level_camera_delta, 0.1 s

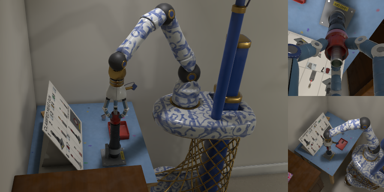R -73 780 1201, -1 100 1, 7 1 -100, 31, tips 0 -23 146, 22 12 145, -20 12 146. Base. Camera 1026, 3 49 87, 100 -7 0

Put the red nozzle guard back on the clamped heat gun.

R501501498499556500485t500522490i474487485m525487486 B500500500
